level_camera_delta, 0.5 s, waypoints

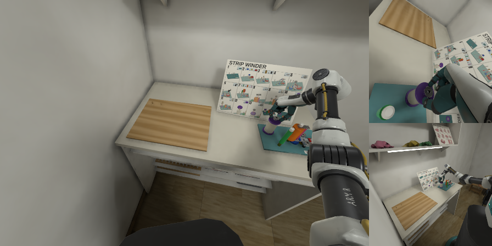R 449 482 498, 0 100 0, -80 0 60, 16, tips 14 25 124, 15 69 126, 6 43 74, -10 40 66, -21 39 59. Base. Head -8 43. Camera 598, 0 72 69, 100 0 0

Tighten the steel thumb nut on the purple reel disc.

R500500500500503500484t501504499i501495499m500500500r500500500l501500499 B500500500
